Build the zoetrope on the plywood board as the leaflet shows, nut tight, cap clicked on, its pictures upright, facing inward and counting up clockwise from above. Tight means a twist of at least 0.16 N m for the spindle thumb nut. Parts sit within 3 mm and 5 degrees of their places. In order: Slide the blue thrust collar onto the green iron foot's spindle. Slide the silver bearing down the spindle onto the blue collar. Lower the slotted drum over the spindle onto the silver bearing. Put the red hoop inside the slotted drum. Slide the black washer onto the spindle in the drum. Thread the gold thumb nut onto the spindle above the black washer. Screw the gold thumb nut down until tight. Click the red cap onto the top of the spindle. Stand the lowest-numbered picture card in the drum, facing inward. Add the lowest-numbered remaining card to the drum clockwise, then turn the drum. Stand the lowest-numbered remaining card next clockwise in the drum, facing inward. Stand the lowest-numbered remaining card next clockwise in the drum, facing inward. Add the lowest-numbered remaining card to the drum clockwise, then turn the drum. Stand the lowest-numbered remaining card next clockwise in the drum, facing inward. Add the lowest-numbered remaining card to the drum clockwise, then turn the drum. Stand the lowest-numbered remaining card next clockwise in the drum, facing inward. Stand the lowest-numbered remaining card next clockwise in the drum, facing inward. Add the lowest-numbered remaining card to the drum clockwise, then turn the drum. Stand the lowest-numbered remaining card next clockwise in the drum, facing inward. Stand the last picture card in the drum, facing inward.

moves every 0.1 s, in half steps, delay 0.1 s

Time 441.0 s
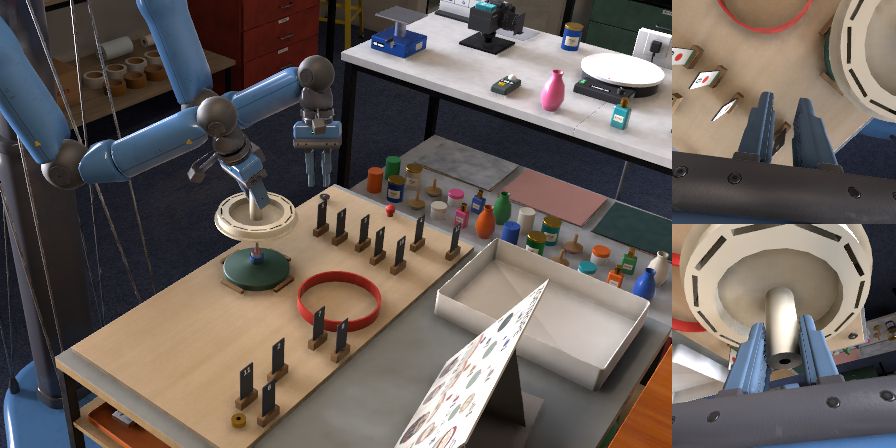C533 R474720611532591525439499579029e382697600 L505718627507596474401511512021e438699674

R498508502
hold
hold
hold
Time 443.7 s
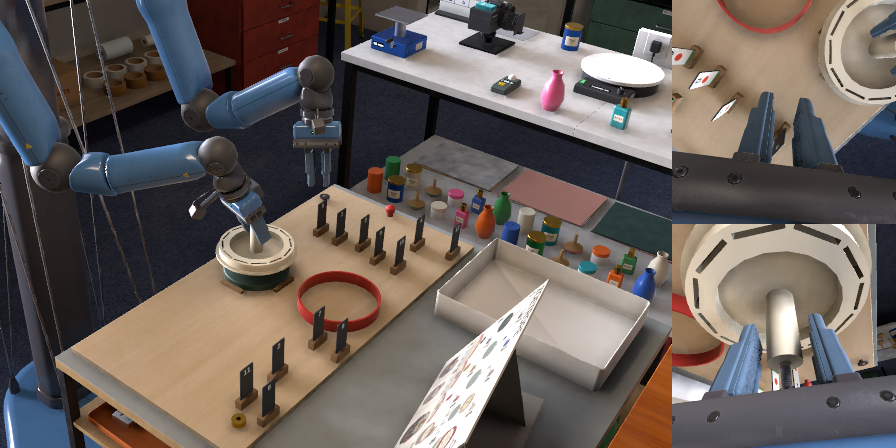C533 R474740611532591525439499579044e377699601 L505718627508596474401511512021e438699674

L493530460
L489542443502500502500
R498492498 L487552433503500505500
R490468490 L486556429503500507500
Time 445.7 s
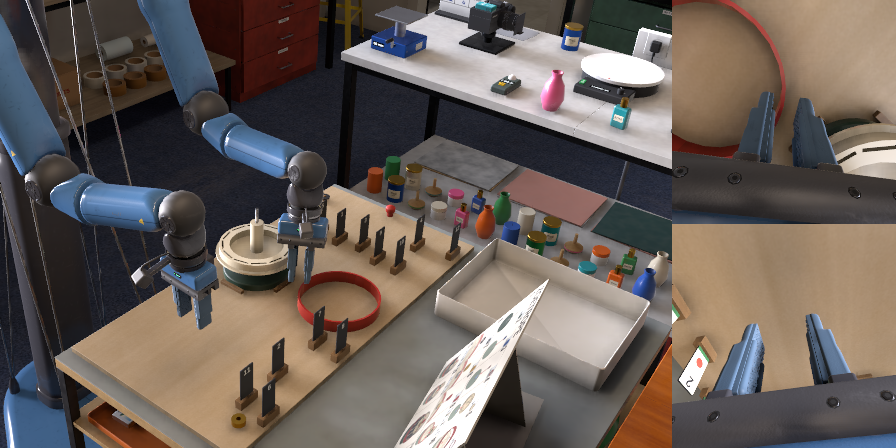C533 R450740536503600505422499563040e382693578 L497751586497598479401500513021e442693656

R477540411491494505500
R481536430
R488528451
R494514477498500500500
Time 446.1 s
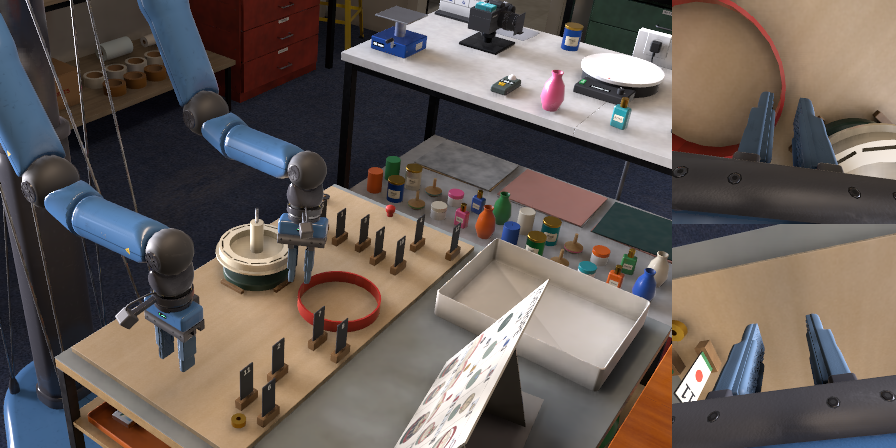C533 R445748518500600501420499560040e384690570 L497751586497598479401500513021e442693656

hold
hold
hold
hold
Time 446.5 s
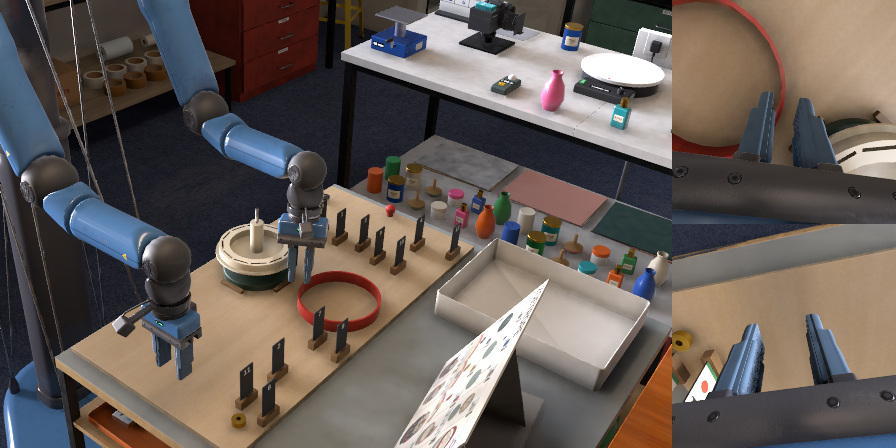C533 R445749516500600500420500560040e384689568 L497751586497598478401500513021e442693655

L500514500
L500528500
L500532502
R500500500 L502530502
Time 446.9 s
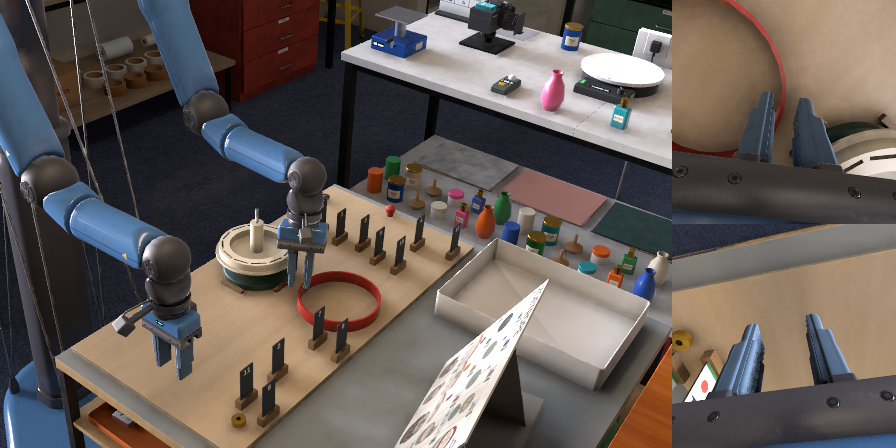C533 R445749516500600500420500560040e384689568 L497755586497598479401500513021e442692655

L500524500
L500514500
L500506500
L500502502500498500500
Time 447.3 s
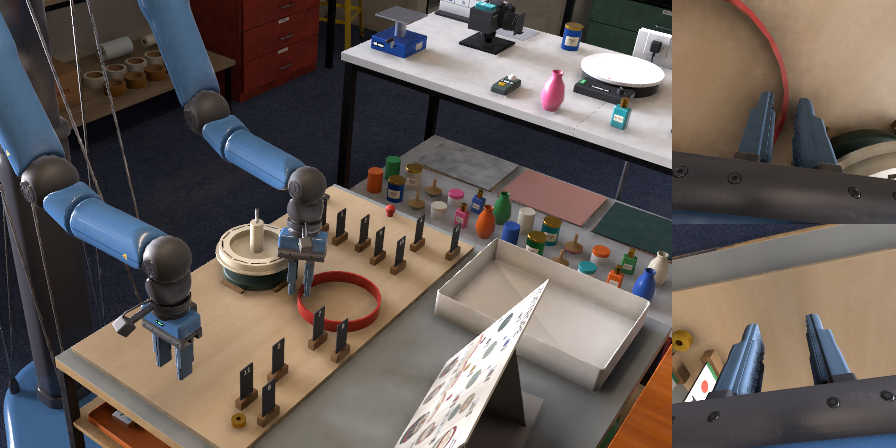C533 R445750516500600500420500560040e384689568 L497759586497598478401500513021e443692655

hold
L498500500500500500479
hold
L500498500
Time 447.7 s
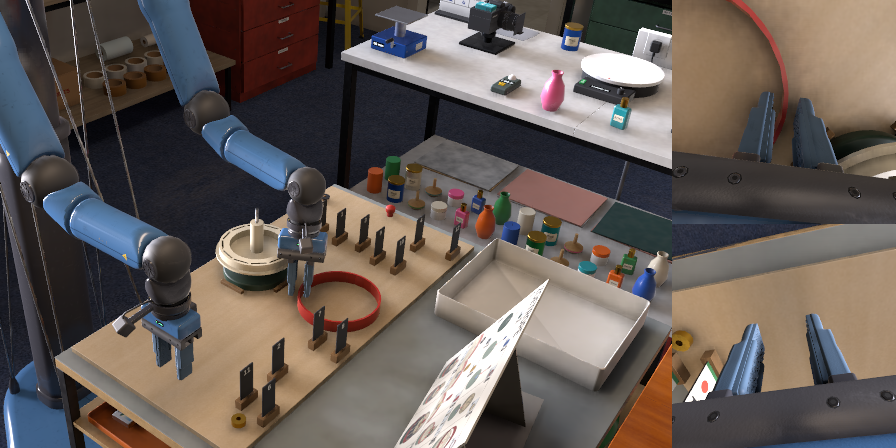C533 R445750516500600500420500560040e384689568 L497760586497598478401500512020e443692655

hold
hold
hold
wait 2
L500492502
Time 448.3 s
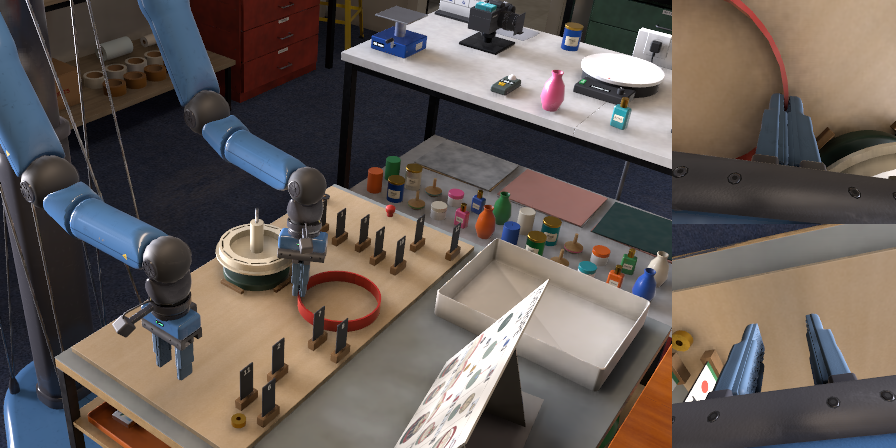C533 R445750516500600500420500560040e384689568 L497759586497598478401500512004e443692655

L498478502
L487446506498500498500
L476416512496500497500
L469404517495500495500
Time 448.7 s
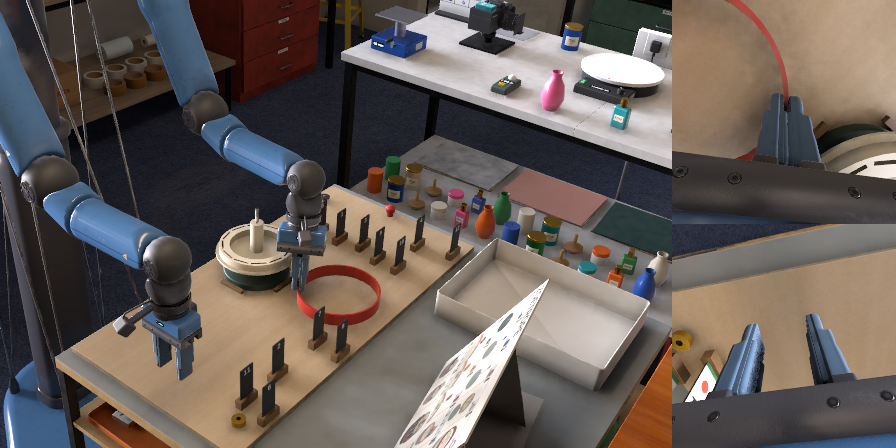C533 R445750516500600500420500560040e384689568 L496753587498598478401501512004e441693657

L466404519493500495500
L464408520493502493500
L460410522493502493500
L453414525493500495500
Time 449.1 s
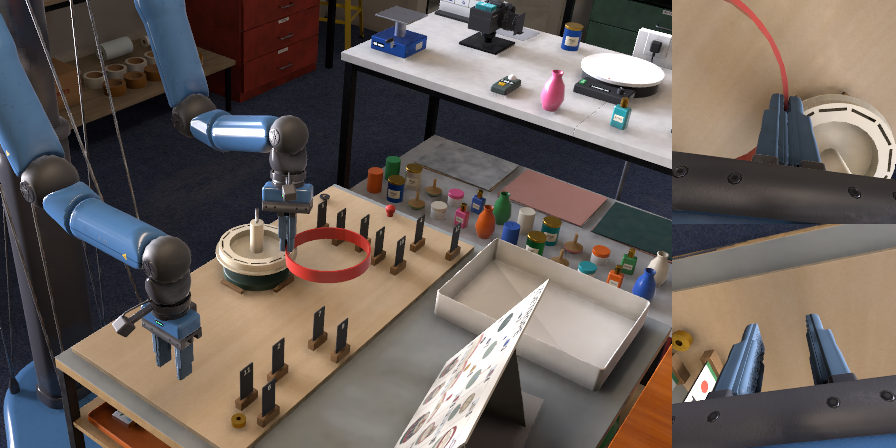C533 R445749516500600500420500560040e384689568 L489732591503596473401506512004e434698662

L446422529494500497500
L435438536496500497500
L424458542496500497500
L421496545
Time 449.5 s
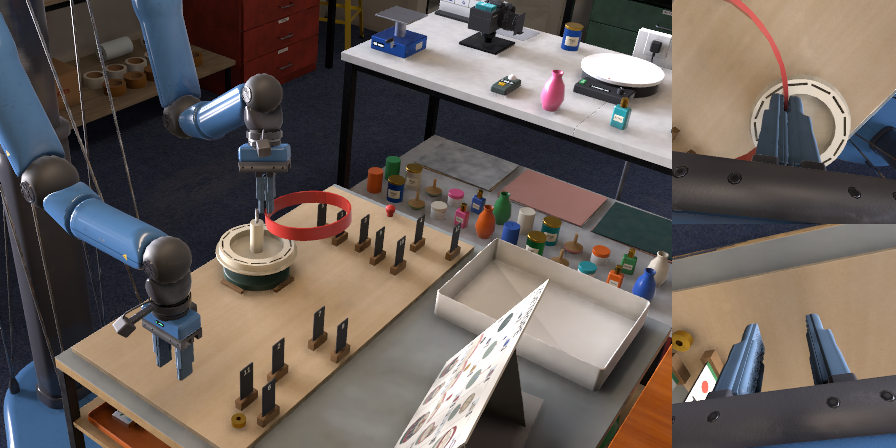C533 R445750516500600500420500560040e384689568 L477715598507595468401511511004e428701668

L421532545501502504500
L430560539
L444576533505500505500
L453584528512500510500
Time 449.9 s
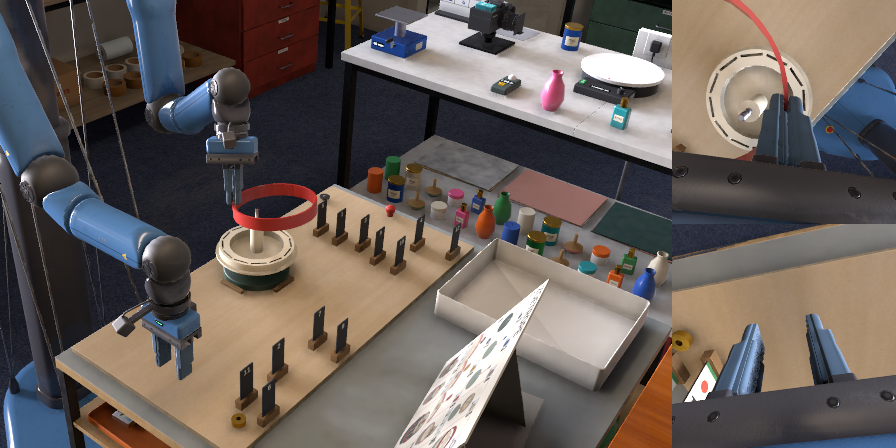C533 R445749516500600500420500560040e384689568 L460721607505595468401510512004e415705681

L461582524518500515500
L479558515514500511500
L493534505
L498516502
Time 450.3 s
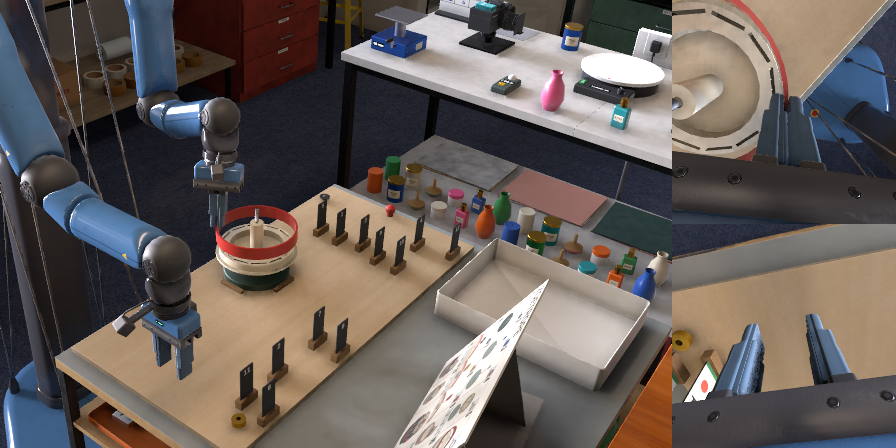C533 R445750516500600500420500560040e384689568 L452737612497598478401500512004e410705687

hold
hold
hold
hold
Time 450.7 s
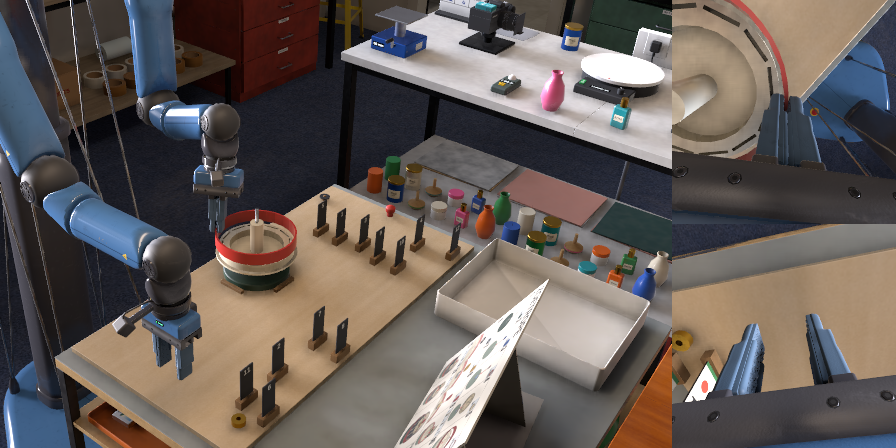C533 R445750516500600500420500560040e384689568 L452740612497598479401500512004e410705688

L502500500
hold
L502502500
L502504500
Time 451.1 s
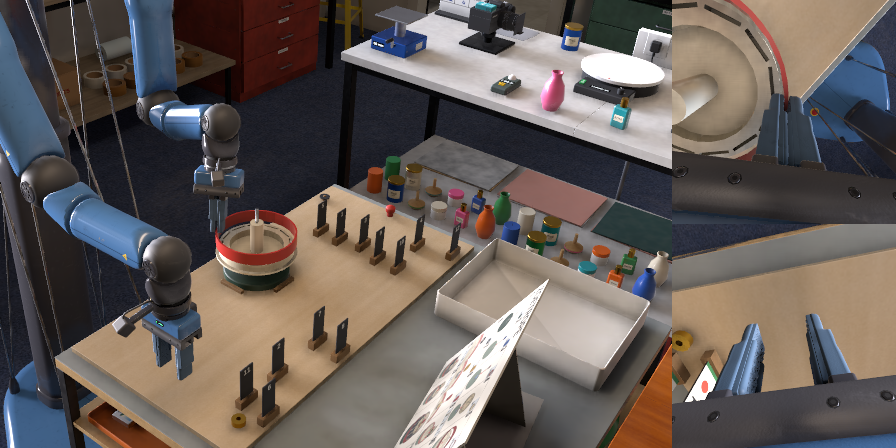C533 R445750516500600500420500560040e384689568 L452740612497598479401500512004e410705688

L500506500
L498510500
L500510502
L500510500
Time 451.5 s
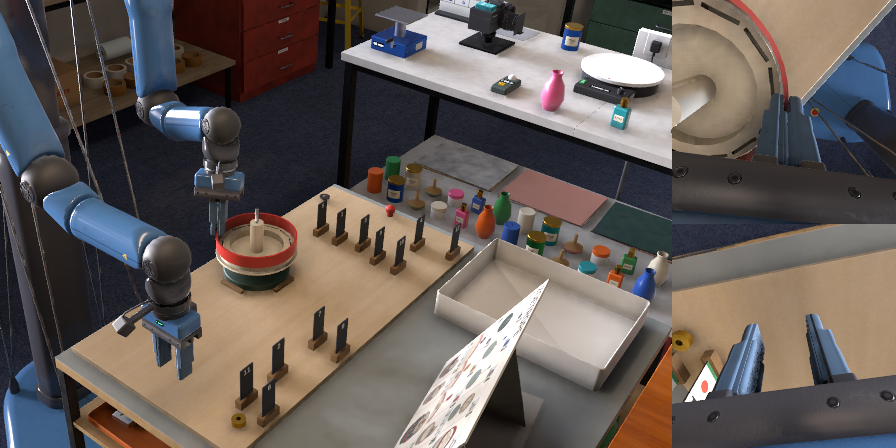C533 R445750516500600500420500560040e384689568 L452742612497598479401500512004e410705688

L500510500
L500510502
L500508500
L500504500
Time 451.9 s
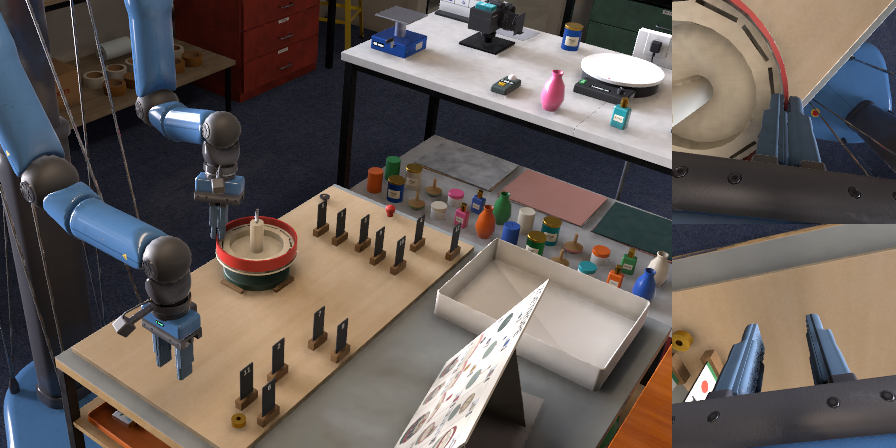C533 R445750516500600500420500560040e384689568 L453744613497598479401500512004e409705689

hold
hold
L500498500500500500510
hold
hold
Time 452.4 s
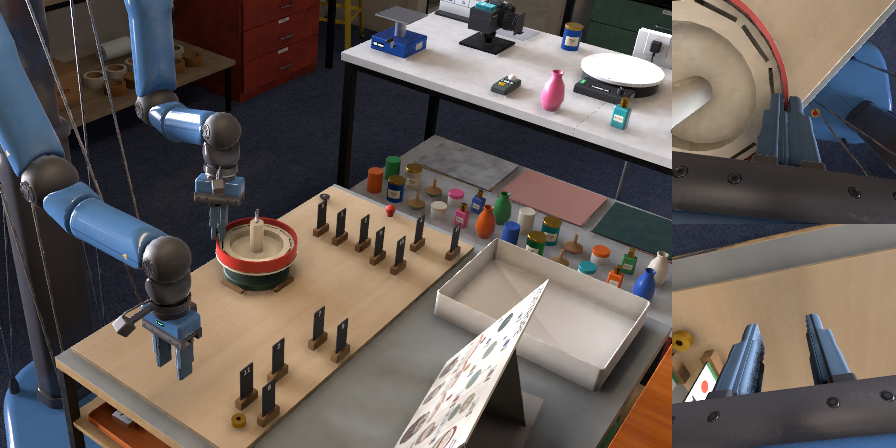C533 R445750516500600500420500560040e384689568 L453745613497598479401500512004e409705689

hold
hold
L500490502
L501476506500500500527
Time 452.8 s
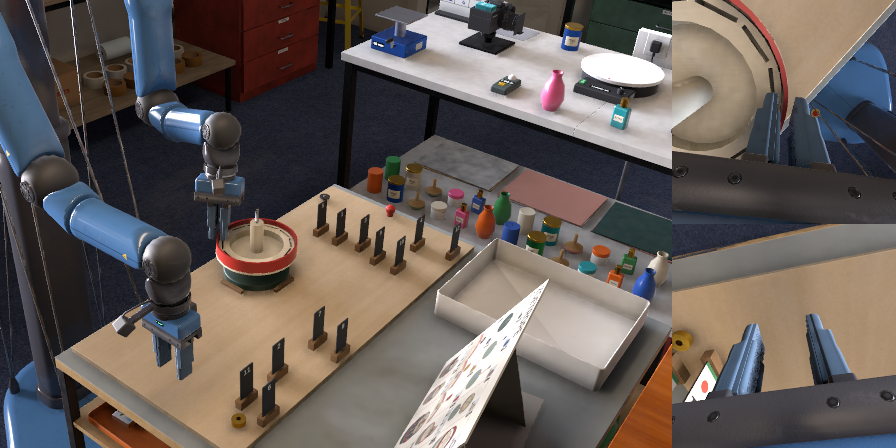C533 R445750516500600500420500560040e384689568 L453744613497598479401500512014e409705689

L517472529
L541476558498500500500
L554488576
L559498581
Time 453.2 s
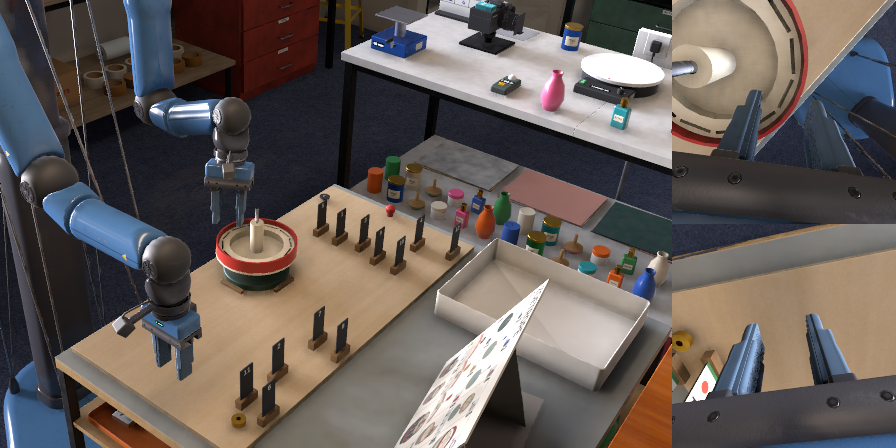C533 R445750516500600500420500560040e384689568 L459739621497597478401500512041e408705690

L561504581498500500500
L560508579
L560512579498500500500
L562514579498500500500
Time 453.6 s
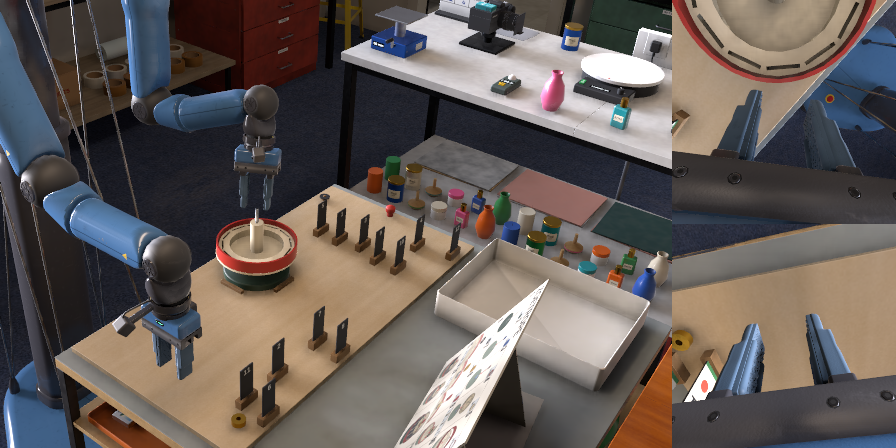C533 R445750516500600500420500560040e384689568 L472740639497597476401500512041e406705690

L562514579498500500500
L562516579498500500500
L562518579498500500500
L562520579498500500500
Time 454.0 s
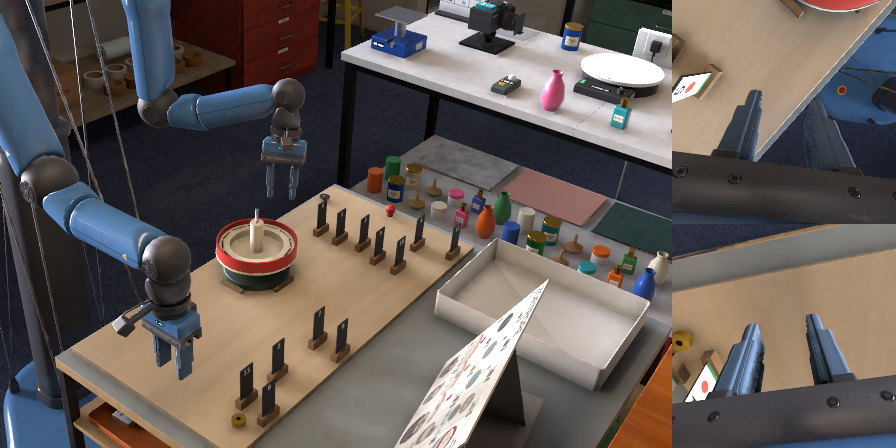C533 R445750516500600500420500560040e384689568 L486743657497596473401500512041e410705688

L560522579
L560524579500500500500
L560526577498500500500
L560528577
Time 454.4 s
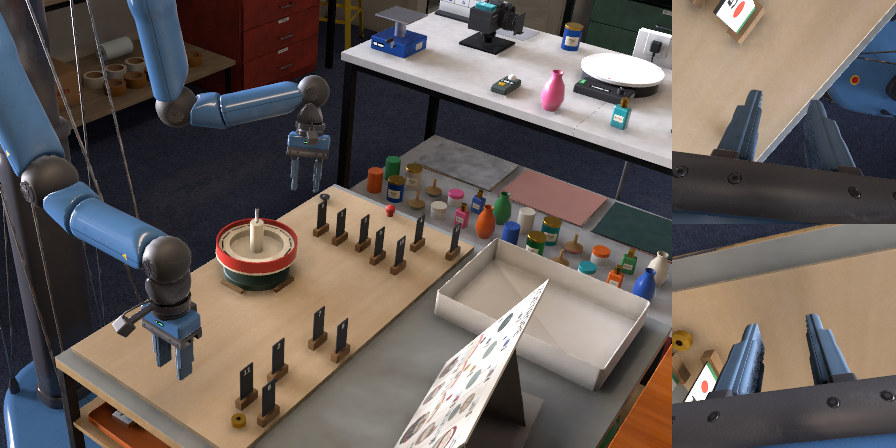C533 R445750516500600500420500560040e384689568 L499748674496596471401500512041e421704688

L551528568
L540524551
L523514530
hold
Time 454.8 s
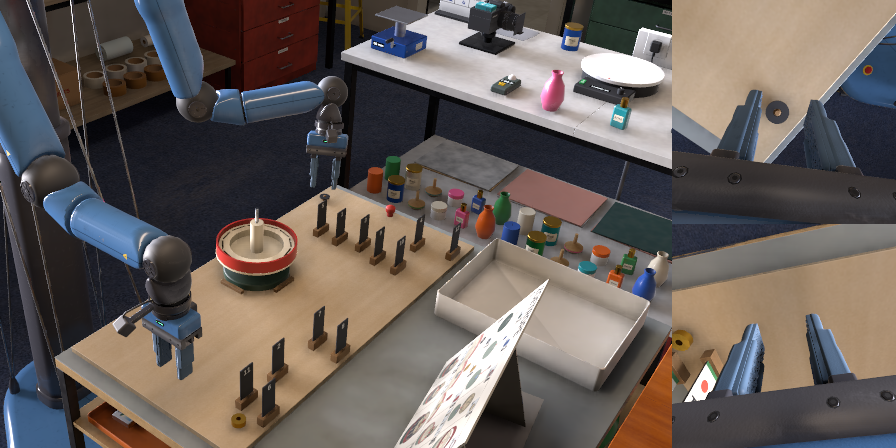C533 R445750516500600500420500560040e384689568 L509754687496595470401500512041e432702692

hold
hold
hold
hold
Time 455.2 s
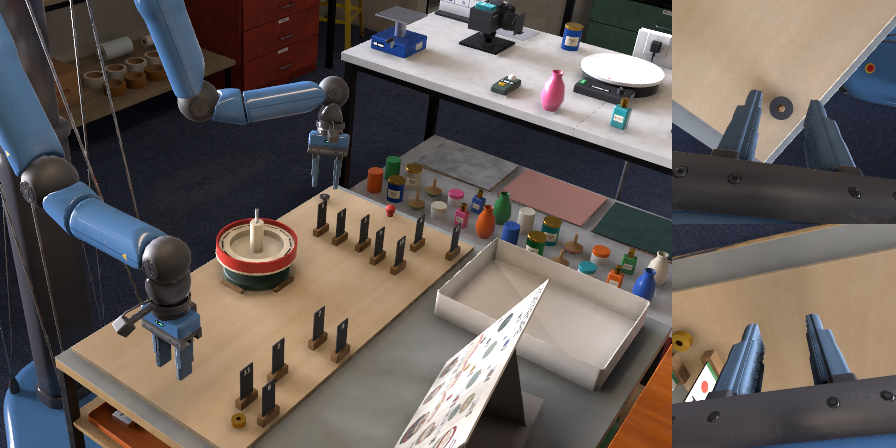C533 R445750516500600500420500560040e384689568 L509754688496596471401500512041e433702692

hold
hold
L500500498
hold
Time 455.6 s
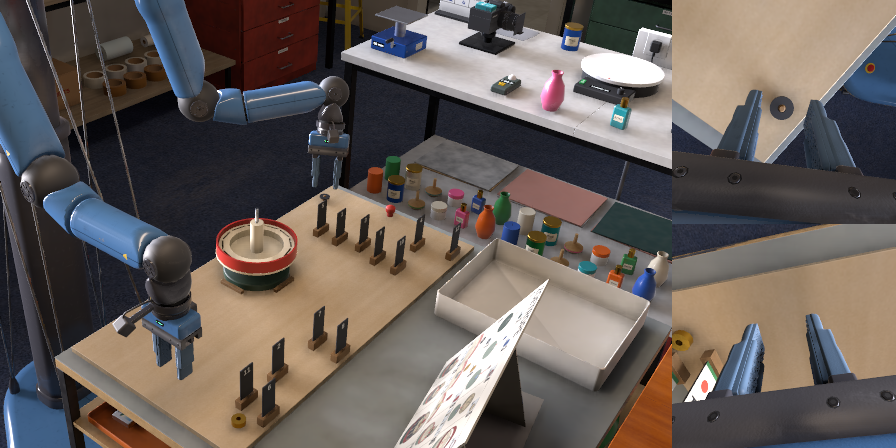C533 R445750516500600500420500560040e384689568 L510754688496596471401500512041e433702692

hold
L500512502
L499524504
L500530502
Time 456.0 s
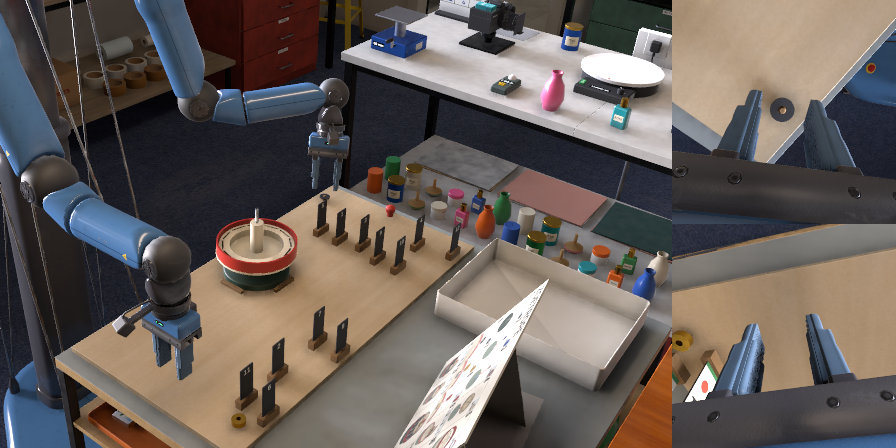C533 R445750516500600500420500560040e384689568 L510756688496596471401500512041e433702692

L500528500
L498520500
L498512500
L500506500
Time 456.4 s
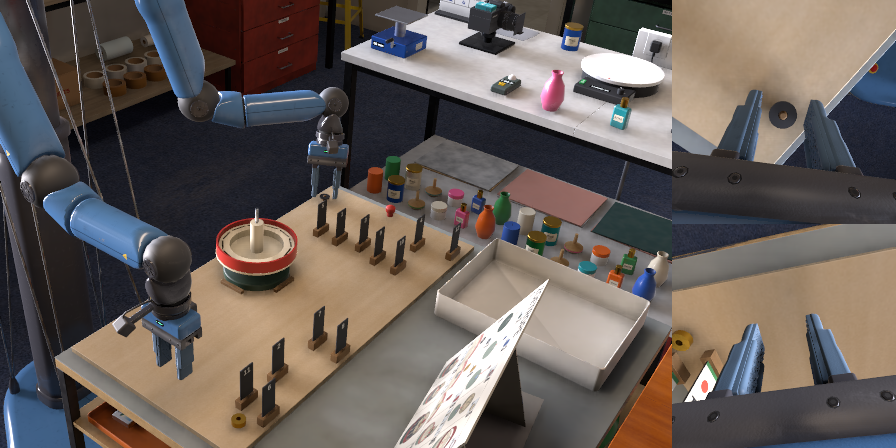C533 R445750516500600500420500560040e384689568 L510761688496596471401500512041e433702692

hold
hold
L500500502500500500460
hold
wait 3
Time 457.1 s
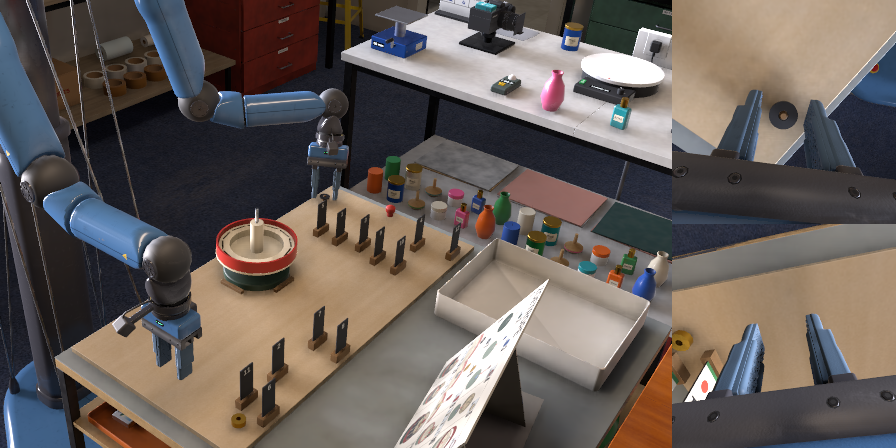C533 R445750516500600500420500560040e384689568 L510762688496596471401500512041e433702692

hold
hold
hold
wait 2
L500486500
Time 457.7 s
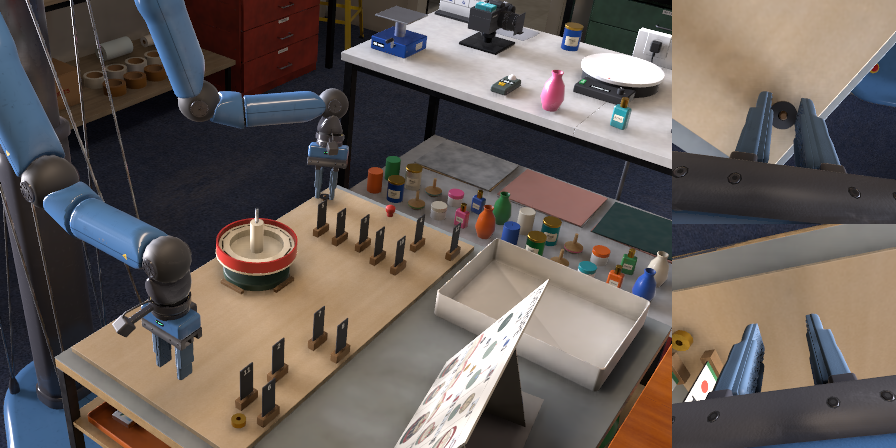C533 R445750516500600500420500560040e384689568 L510762688496596471401500512024e433702692

L497470493
L483454467
L468444438
L461446420
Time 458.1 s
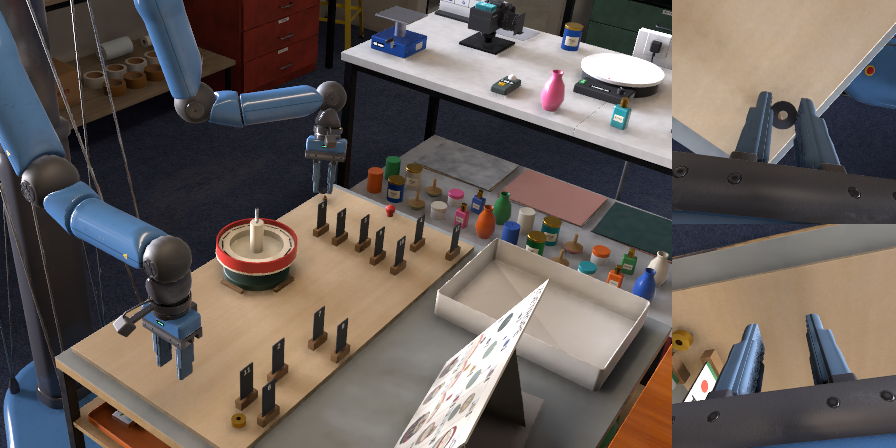C533 R445750517500600500420500560040e384689568 L507754683497596471401500512024e431702691

L456454411
L457458409
L458460412
L456460411
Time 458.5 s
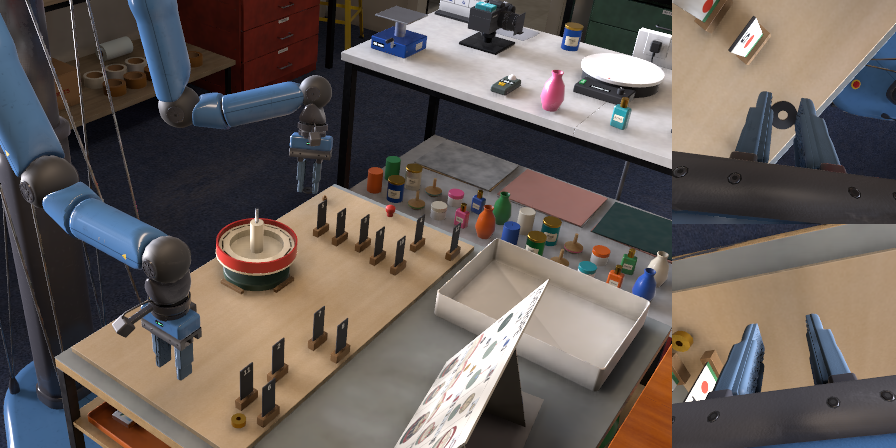C533 R445750516500600500420500560040e384689568 L498744664497596472401500512024e423704687

L457460409
L457460409
L457462409
L455462409
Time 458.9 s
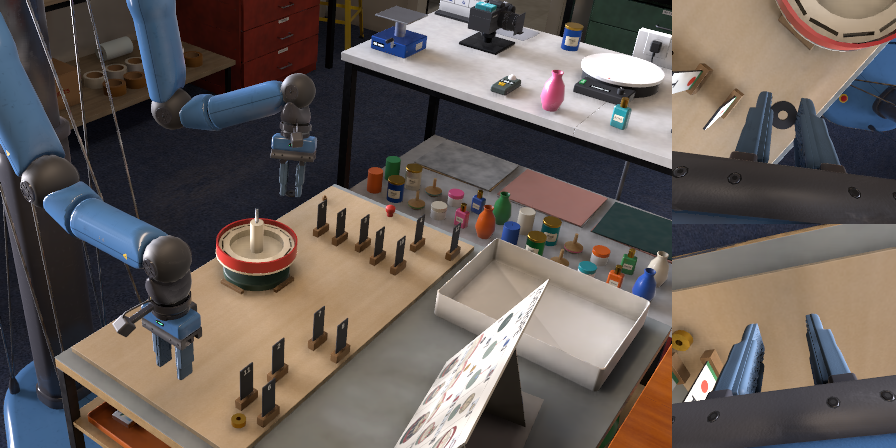C533 R445750516500600500420500560040e384689568 L488735644497596471401500512024e419705685

L457460409498500500500
L457460409
L458462412
L466466427
